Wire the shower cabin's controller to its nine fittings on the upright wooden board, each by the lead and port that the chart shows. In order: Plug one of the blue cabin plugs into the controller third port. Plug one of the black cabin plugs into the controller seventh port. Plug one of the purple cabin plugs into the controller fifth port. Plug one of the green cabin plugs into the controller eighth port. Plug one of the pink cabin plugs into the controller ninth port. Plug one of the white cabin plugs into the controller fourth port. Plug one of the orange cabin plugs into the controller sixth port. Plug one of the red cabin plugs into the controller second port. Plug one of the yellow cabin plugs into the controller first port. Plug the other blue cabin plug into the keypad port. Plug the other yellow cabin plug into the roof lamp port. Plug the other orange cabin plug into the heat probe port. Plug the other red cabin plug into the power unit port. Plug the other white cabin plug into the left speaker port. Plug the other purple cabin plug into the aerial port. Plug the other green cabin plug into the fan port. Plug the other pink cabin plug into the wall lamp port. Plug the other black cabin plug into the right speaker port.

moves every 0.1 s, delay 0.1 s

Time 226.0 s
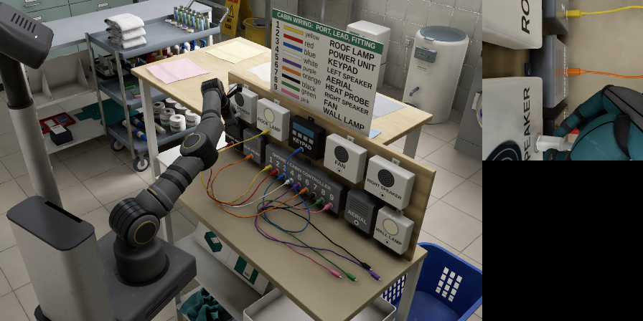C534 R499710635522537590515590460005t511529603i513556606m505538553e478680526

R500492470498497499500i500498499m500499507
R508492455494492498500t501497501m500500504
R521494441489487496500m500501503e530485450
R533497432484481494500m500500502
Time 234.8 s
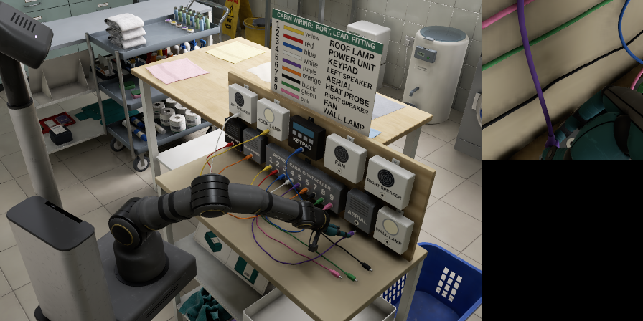C534 R584745515591542499475556579001t513530604i513550605m505538553e491667464

R511506527480484507500
R516507524486488504500
R514506516492492502500
R509504509
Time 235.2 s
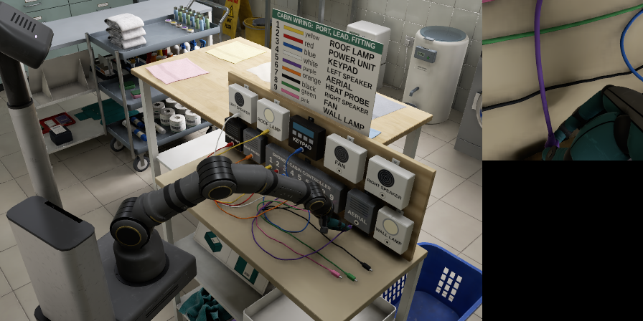C534 R586747524587549506456571555001t513530604i513550605m505538553e495670481

hold
hold
hold
R501499502
R503499503
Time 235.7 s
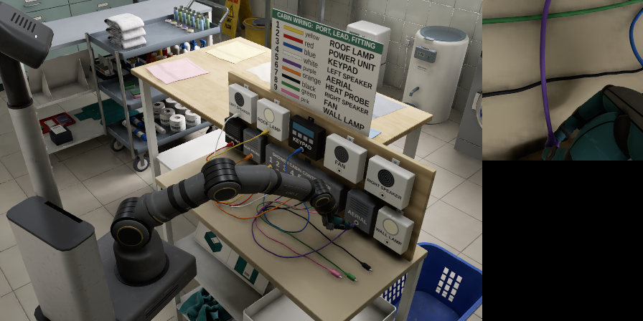C534 R588748526587550507455572552001t513530604i513550605m505538553e496671482

R505499504
R505500504
R505499504
R504499504
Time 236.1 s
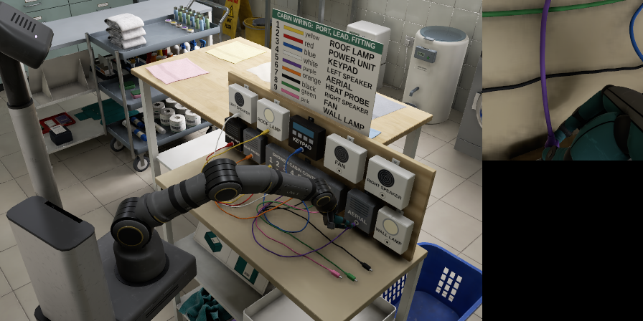C534 R589748527587550507455572553001t513530604i513550605m505538553e496673483

R504499503
hold
hold
hold
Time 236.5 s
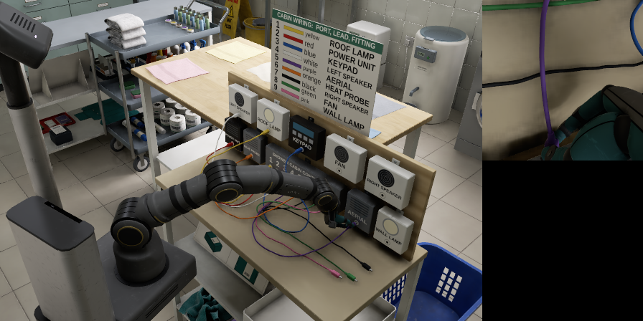C534 R590748527586550506455572553001t514530604i513549605m505538553e497673483

hold
hold
hold
hold
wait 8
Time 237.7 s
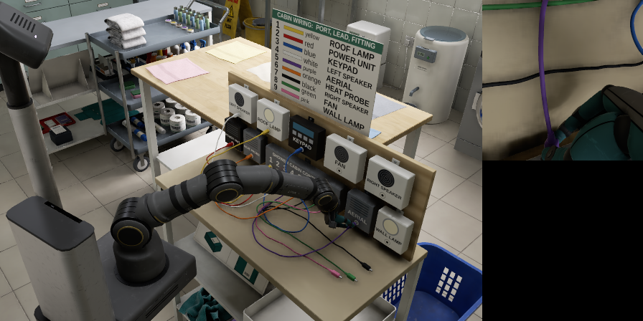C534 R590748527586550507455572553001t513530604i513549605m505538553e497673483

hold
hold
R503499502498498502500t500514495i503486495
R504498503497496503500t501523490i504477489m500500501
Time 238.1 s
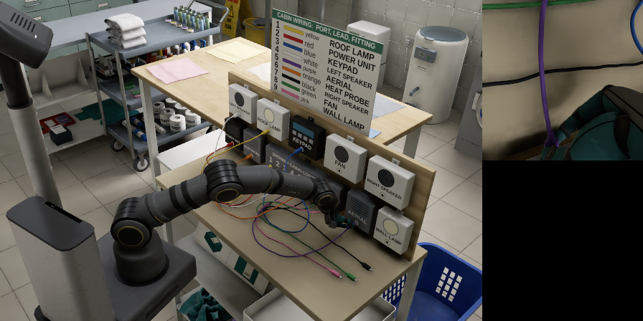C534 R590748527586550507455572553001t514530604i513549605m505538553e497674483

R505498504496494504500t503529485i506472484
R504499504497495504500t502529485i504472484m500500499
R504500503m500500499
R503499503499498501500
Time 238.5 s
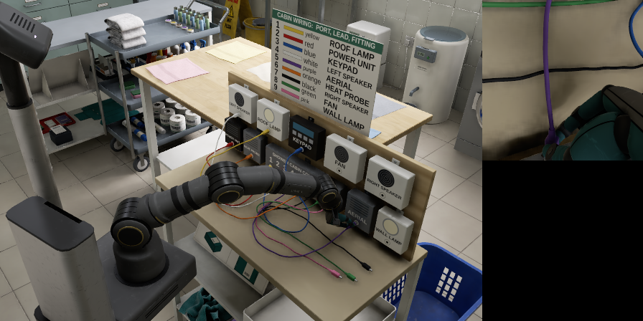C534 R590748528584554509449572547000t515532604i514547605m505538553e498676484

Ri505473484
hold
hold
R504500503500499501500
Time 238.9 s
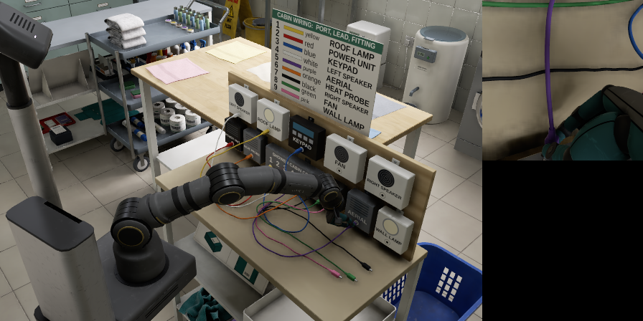C534 R590747528583554509448572546000t515532604i514548605m505538553e498676485

R505500504499498502500
R507500506498497503500
R508499507497496503500
R509499507498496502500
